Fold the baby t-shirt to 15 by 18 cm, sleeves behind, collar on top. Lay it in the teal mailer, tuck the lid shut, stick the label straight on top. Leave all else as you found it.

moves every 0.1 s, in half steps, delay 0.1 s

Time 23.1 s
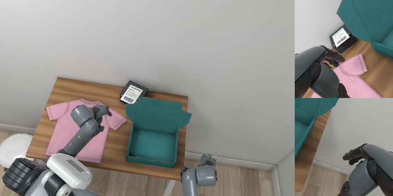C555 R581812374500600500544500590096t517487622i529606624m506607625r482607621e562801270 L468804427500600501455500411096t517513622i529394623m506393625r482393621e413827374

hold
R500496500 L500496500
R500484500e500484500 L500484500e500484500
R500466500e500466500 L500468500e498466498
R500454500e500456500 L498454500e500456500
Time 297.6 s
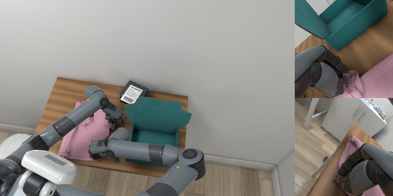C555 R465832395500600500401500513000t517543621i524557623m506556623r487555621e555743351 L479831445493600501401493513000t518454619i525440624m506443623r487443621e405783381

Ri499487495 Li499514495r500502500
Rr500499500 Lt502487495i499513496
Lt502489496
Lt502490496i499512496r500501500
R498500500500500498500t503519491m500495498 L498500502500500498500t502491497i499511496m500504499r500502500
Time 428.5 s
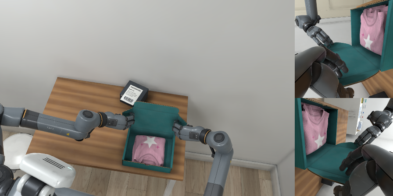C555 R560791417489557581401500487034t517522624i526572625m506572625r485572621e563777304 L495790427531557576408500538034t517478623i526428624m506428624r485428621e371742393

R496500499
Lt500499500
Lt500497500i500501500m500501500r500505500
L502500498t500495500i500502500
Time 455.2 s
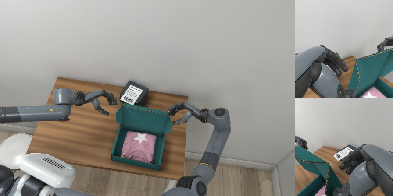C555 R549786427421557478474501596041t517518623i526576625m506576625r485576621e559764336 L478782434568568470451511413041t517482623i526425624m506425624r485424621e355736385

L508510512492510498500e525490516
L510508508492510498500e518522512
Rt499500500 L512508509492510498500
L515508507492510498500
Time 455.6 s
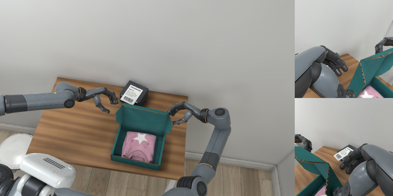C555 R549786427421557478474501596041t517518623i526576625m506576625r485576621e559764336 L479784438567563460445505417041t517482623i526425624m506425624r485424621e362736389

L517506506492510498500
L518504504492508498500
L516504501495506497500
L516502503495506497500
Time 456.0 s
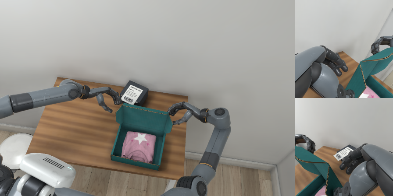C555 R549786427421557478474501596041t516518623i526576625m506576625r485576621e559764336 L483785439565559452439501420041t517482623i526425624m506425624r485424621e366742391

L512502503
L506500499498502500500
hold
L498500500
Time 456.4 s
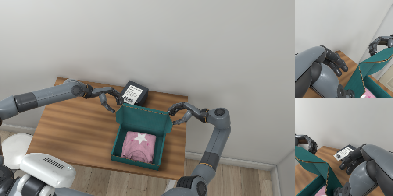C555 R549786427421557478474501596041t516518623i526576625m506576625r485576621e559764336 L485785440564557449437500422041t517482623i526425624m506425624r485424621e368744391

hold
Rt501499500
L502500500
L509500504
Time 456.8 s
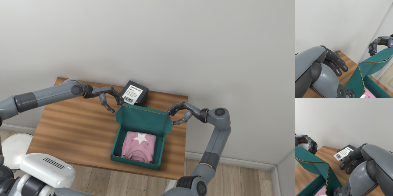C555 R549786427421557478474501596041t516518623i526576625m506576625r485576621e559764336 L485785440564557449437500422041t517482623i526425624m506425624r485424621e368744391

R496500501502500500500 L517498506
R494500499 L514498501
R495500497 L507500495
R495498495 L506500491
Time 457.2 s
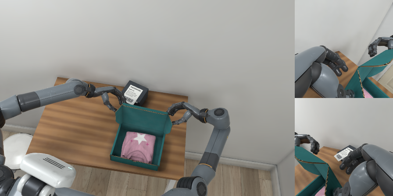C555 R548786427421557478473500596042t517517623i526576625m506576625r485576621e559765335 L488785440564557449437500422041t517482623i526425624m506425624r485424621e371744392

R493498494t500501500 L508500490
R495500495500498500500 L510500490
L512500490500498500500t500500501
L516500491
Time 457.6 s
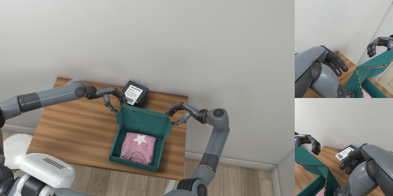C555 R548786426421557478473500596041t517518623i526576625m506576625r485576621e559765334 L490785438564557449438500422042t517483623i526425624m506425624r485424621e371744393

R498500500500498500500 L518498492500498500500
L518500492500498500500t501499500
R502500500500498500500 L518500492500496500500
R504500501500498500500 L520500492t501498500e511478506
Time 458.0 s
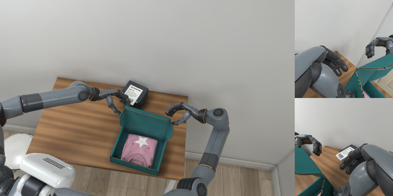C555 R548786426422557476471500596041t516518623i526576625m506576625r485576621e559765335 L494785436565557450439500421042t516483624i526425624m506425624r485424621e373742394

R502498500500498500500t501500501 L520500494500498500500e515484507
R502500500500498500500 L517498496500498500500
R502500502500498500500 L515500495500496500500
R502500502500498500500 L515500495
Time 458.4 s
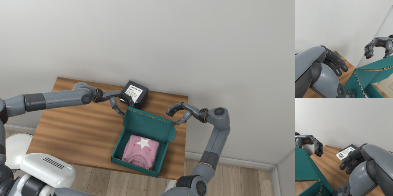C555 R548786426422557475470500595043t517516624i526576625m506576625r485576621e558763337 L498785435566557451440500420042t516483624i526425624m506425624r485424621e375739395

R500500502 L515500497t502498499
R500500502t501503499 L513500499
R500500502 L509500498
R498500502500500500500t501504499
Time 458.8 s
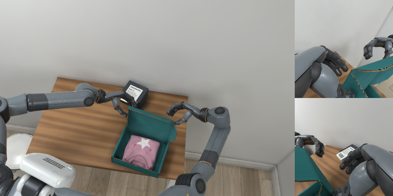C555 R549786426422557475469500595043t516516624i526576625m506576625r485576621e558763338 L500785435566557451441500420042t516483623i526425624m506425624r485424621e377738395

Lt502498500
hold
R498500502500500500500t502504500
hold
Rt502505500 L500500500500498500500t502498501
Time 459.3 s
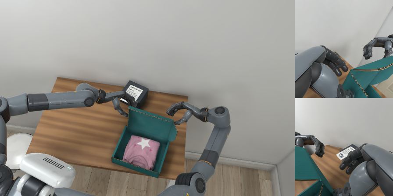C555 R549786426422557474468500595043t516516624i526576625m506576625r485576621e557762339 L500785435566557451441500419041t516483623i526425624m506425624r485424621e377738395

R498500500t502505499
hold
Rt503505499 Lt502498500
hold
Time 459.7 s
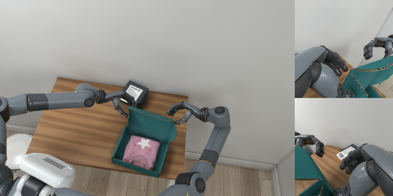C555 R549786426422557474468500595042t516518623i526576625m506576625r485576621e557762339 L500785435566557452441500419041t517482624i526425624m506425624r485424621e377738395

Rt503504500
Lt502498500
hold
L500500500
L496500501500500500500
L489500504
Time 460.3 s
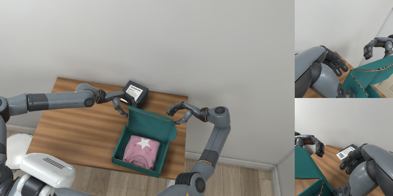C555 R549786426422557474468500595041t516518623i526576625m506576625r485576621e557762339 L500785435566557452441500419041t517482624i526425624m506425624r485424621e377738395

L489500506
Rt503502501 L489498506
L490498508
R500500498500502500500 L490500510
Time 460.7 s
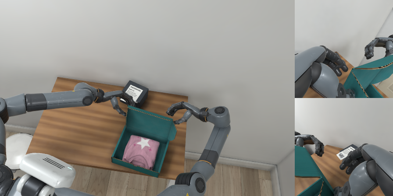C555 R549786426422557474468500595039t518520623i526576625m506576625r485576621e557762339 L498785436566557452441500419041t518482624i526425624m506425624r485424621e376739395

R505500497500506500500t501501500 L490502510500498500500
R511498496500510500500t500500499 L488500508
R518498492500512500500 L487498503500496500500t500500499
R523498489500514500500t498498500 L485498501500494500500
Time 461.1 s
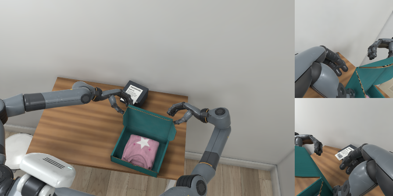C555 R550786426421557478473500596039t519520624i526576625m506576625r485576621e559764335 L495785438567557452442500419040t518481624i526425624m506425624r485424621e374739394

R524500485500516500500 L484500499500494500500t499501500
R523500480500518500500t498498500 L484500497500494500500t499501500
R520500472500520500500 L485500495500492500500
R519500467500520500500 L487500495500492500500t499501500
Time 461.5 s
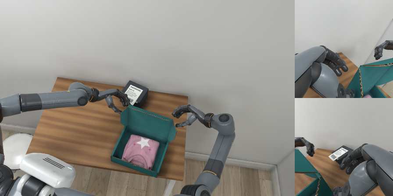C555 R555786423419558487484500599041t517518624i526576625m506576625r485576621e562766327 L492785438569557455446500416040t518481623i526425624m506425624r485424621e371737393

R515500467500520500500 L487500493500494500500
R513500470502520500500 L491500494500494500500
R512498472502520502500 L491500494500494500500
R509498475500520502500 L496500491500496500500
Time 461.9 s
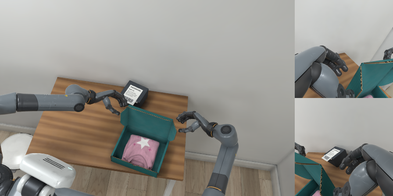C555 R558786416418558502502500600041t517518623i526576625m506576625r485576621e567771309 L490785437571557460451500413041t517482623i526425624m506425624r485424621e370727393

R505500479500518500500 L496500491500496500500
R501500484500514500500 L493500494500494500500
R499500487500512500500e510488461 L493500494500494502500
R498500491500510500500e513480468 L495500497500496502500
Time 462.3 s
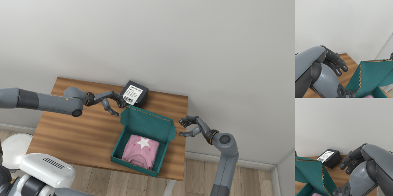C555 R559786412419558512515500599041t517518623i526576625m506576625r485576621e568770299 L488785435573557462454500411041t517482623i526425624m506425624r485424621e377712393

Re507488485
hold
hold
hold
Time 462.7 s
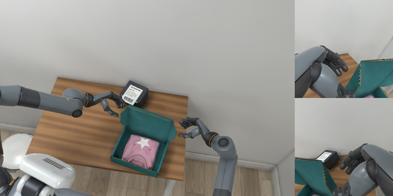C555 R559786411420558515518500598041t517518623i526576625m506576625r485576621e569769297 L488785435573557463455500411041t517482623i526425624m506425624r485424621e377711392

R492500498500494500500 L511502494500506500500
R486500499500490500500 L512500503500508500500
R485500503 L504500511
R487500503500498500500 L500498508
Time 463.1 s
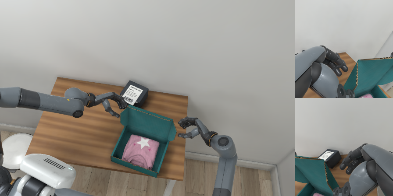C555 R557786411419558511514500599041t517518623i526576625m506576625r485576621e569769298 L489785435572558461452500412041t517482623i526425624m506425624r485424621e373719393

R490500498 L505498495
R493500494 L508498492
R493498496 L508498493
R490500500 L507500495
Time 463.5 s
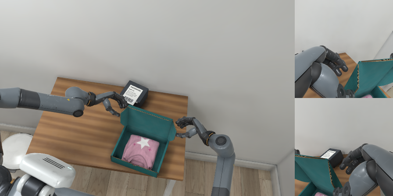C555 R555786411419557511513500599041t517518623i526576625m506576625r485576621e569769298 L490785435572557461452500412041t517482623i526425624m506425624r485424621e375717393

R489500502 L507500495500502500500
R490500500 L511502494500504500500
R492500498 L515502495500508500500e471576502
R494500501500498500500 L511500498500512500500e461610500
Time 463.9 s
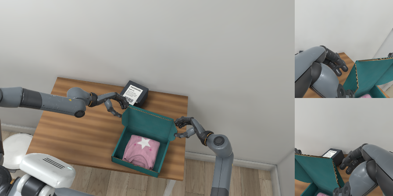C555 R553786411419558511513500599042t517518623i526576625m506576625r485576621e569769297 L493785433571557459450500414041t516482623i526425624m506425624r485424621e375723394

R493500503 L501500506500512500500e473596494
R494500501 L502496500500510498500
hold
R502498498
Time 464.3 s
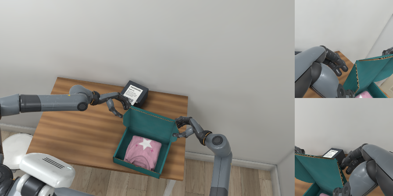C555 R552786411419558510512500599042t517518623i526576625m506576625r485576621e569769297 L494785433568557454443500417041t516482623i526425624m506425624r485424621e371736393

hold
hold
hold
R511498496500496498500t500504500i500496500m500496500r500496500 L492498500502502502500t500496500i500503500m500503500r500504500
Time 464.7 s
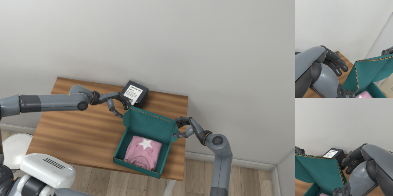C555 R552786411419558510512500599042t517518623i526576625m506576625r485576621e569769297 L494785433568557454443500418041t516482623i526425624m506425624r485424621e371736393

R522496493499492496500t500505500i500495500m500495500r500495500 L485496501503506505500t500495500i500504500m500504500r500505500
R526496491499492494500t500501500i500499500m500499500 L483496502505506505500i500504500
R526496493500492492500t501507499i500497499m500498499 L485498503505504505500i500501500m500500501
R522496493500490492500t501513498i499493499m500497499 L485498501503504505500t501491499i500505500m500502500
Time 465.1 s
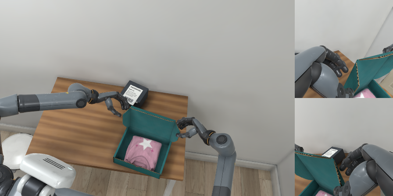C555 R556786410420560506508500600034t517521623i526572625m506572625r485571621e570768299 L491785434565560453441501419034t517478623i526428624m506428624r485428621e370736393

R521496490499490494500t501516497i499491499m500495499 L485496501503506505500t501500500i500501500m500499500
R519498490499492494500 L485496501503506505500t501494499i500504499m500503499
R514498491499490494500t499492502i500504501m500501501 L487498501505506505500t500504500i500499500m500501500
R510498490503486488500 L489498502508510508500t499503501
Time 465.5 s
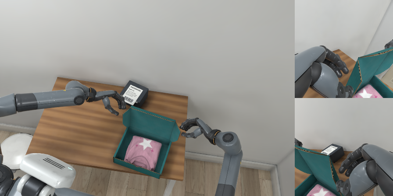C555 R561785407424565500500500600014t518536621i525564624m506568624r485571621e571765302 L488784434560564452438500422027t518474623i525432624m506429624r485429621e368736392

R506498491505482485500 L490498500514516509500i500498501
R505496489508480481500 L491496494518520510500
R505498487510478482500i500501500 L490498492518522510500
R503498484510478482500 L488496487519524508500
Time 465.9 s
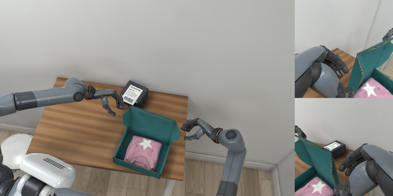C555 R563785405431572494488497599030t516524624i526570625m506570625r485571621e571763303 L485784434551572453430503429031t517477624i526430625m506430624r485429621e368736392

R502498482509478479500 L489498485518522510500
R502498482509478479500 L489498483518522510500
R502498482509478479500 L488498481518524510500e496488499
R500498482509478479500 L488498481520522511500e498482500
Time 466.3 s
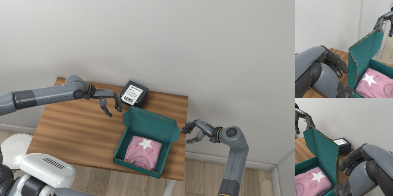C555 R564785401444582489471493595030t516523624i526571625m506570625r485571621e572760303 L482784431537582457418507443031t517477624i526430625m506430624r485429621e368736392

R500498480508478481500 L490498479520522511500
R500498480508476481500 L491500477518524510500
R500498482508476481500 L490498479518522510500
R498500483508478481500 L490498479519522508500
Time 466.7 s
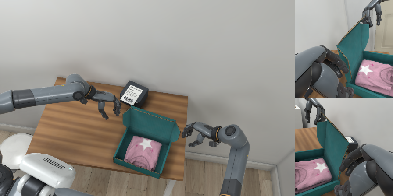C555 R565785397460590487453492588030t516523624i526571625m506570625r485571621e573757302 L479784426524590465409508460031t517477624i526430625m506430624r485429621e368733392

R498500483511478480500 L490500479518522510500
R499498485511478480500 L494498480518522510500
R499498487508478481500 L496498483518524510500
R496500491508478481500 L497500485518524510500
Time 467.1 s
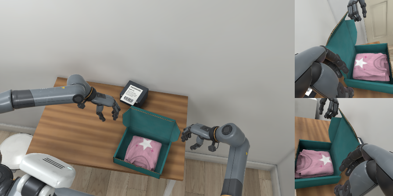C555 R565785393478597488436495577030t516523624i526571625m506570625r485571621e574754299 L477784422510597477402505479031t517477624i526430625m506430624r485429621e368730392

R497500493510478482500 L499502487519522508500
R497500493512478484500 L498500489519520506500
R497500495513478486500 L498500491520520502500
R497500495517478489500 L499500494521520498500e495490497
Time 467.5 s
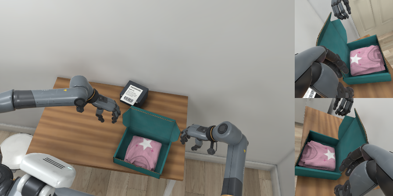C555 R565786392493600494423498564030t516523624i526571625m506570625r485571621e575753298 L476784420502600491400502496031t517477624i526430625m506430624r485429621e368729392

R497500495520478492500 L502502492519518496500
R495502497520478494500 L502502492520518494500
R495502497520478494500 L502502492520518494500
R495502497520478494500 L501502496520518494500
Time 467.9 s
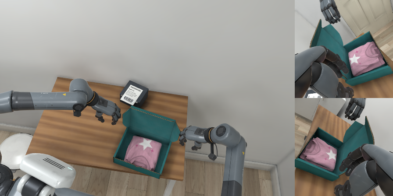C555 R564786391498600506415495552030t516523624i526571625m506570625r485571621e575754296 L477785419504600504400504509031t517477624i526430625m506430624r485429621e367729392

R495504497520478494500 L503504495520518494500
R494504499520478494500 L503504495522518494500
R494504499520478494500 L504504493522518494500
R493504496520478494500 L503504495520518494500
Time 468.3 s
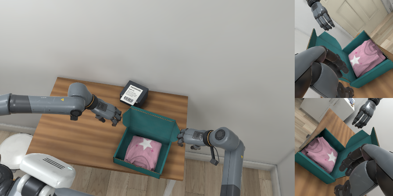C555 R563786392501598522407493535030t516523624i526571625m506570625r485571621e574756293 L477785419510598519403506524031t517477624i526430625m506430624r485429621e365730391

R493504496520478494500 L505504495520518494500
R492504498520478492500 L505504495520518494500
R493504496520478492500 L505504495520518494500
R495502497520478494500 L503504497520518494500
